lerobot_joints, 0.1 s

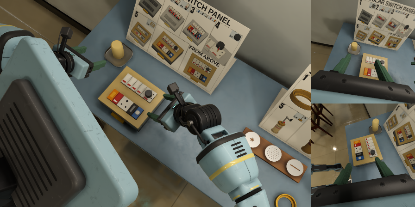R joints 124 45 -100 107 -63 46 -36, 501 -75 199, 4 68 -73, 100 -7 0, 69. L joints 125 49 -86 134 -122 88 84, 495 173 266, 68 -3 -73, -3 -100 1, 70. Torso joints 405. Base. Camera 247 -248 1082, 27 20 -94, 58 -82 -1
{"right_j1.pos": 124.0, "right_j2.pos": 45.3, "right_j3.pos": -100.1, "right_j4.pos": 106.8, "right_j5.pos": -62.9, "right_j6.pos": 46.4, "right_j7.pos": -35.7, "right_grip.pos": 63, "left_j1.pos": 125.3, "left_j2.pos": 48.8, "left_j3.pos": -86.3, "left_j4.pos": 134.2, "left_j5.pos": -121.7, "left_j6.pos": 88.1, "left_j7.pos": 83.6, "left_grip.pos": 64, "t1.pos": 405.1, "forward.pos": 0.0, "left.pos": 0.0, "turn_left.pos": 0.0}

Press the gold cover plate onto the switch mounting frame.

{"right_j1.pos": 123.4, "right_j2.pos": 47.0, "right_j3.pos": -100.0, "right_j4.pos": 107.1, "right_j5.pos": -62.2, "right_j6.pos": 47.3, "right_j7.pos": -37.5, "right_grip.pos": 63, "left_j1.pos": 125.2, "left_j2.pos": 48.8, "left_j3.pos": -86.4, "left_j4.pos": 134.2, "left_j5.pos": -121.8, "left_j6.pos": 88.1, "left_j7.pos": 83.7, "left_grip.pos": 64, "t1.pos": 405.6, "forward.pos": 0.0, "left.pos": 0.0, "turn_left.pos": 0.0}
